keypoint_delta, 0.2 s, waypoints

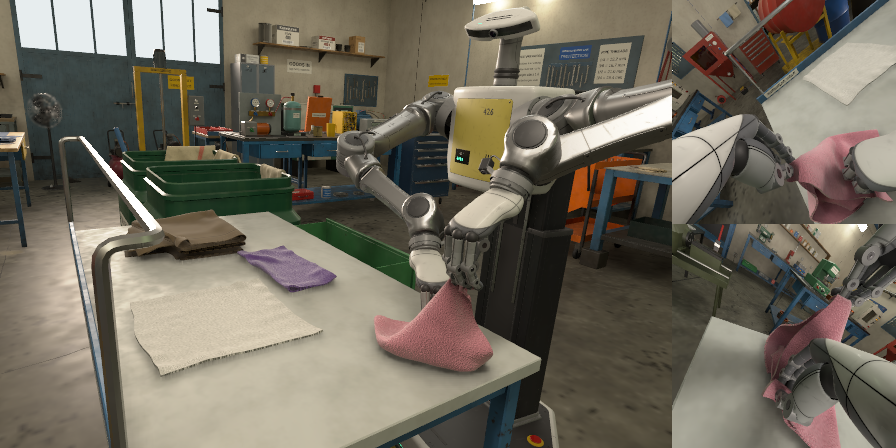R 212 414 786, 0 100 -10, 3 -10 -99, 3, tips 19 48 129, 24 66 133, 7 68 133, -11 68 131. L 224 263 668, 7 100 4, 87 -8 49, 0, tips 19 -51 132, 28 -62 136, 5 -57 134, -11 -54 132. Base. Camera 1236, 1 26 96, 100 -4 0

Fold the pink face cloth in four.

R499503499501500495501501504t501518491i498484494m499491498r500497500 L500500500500501499500500499t503471483i494523490m500509496r500499500 B500501500
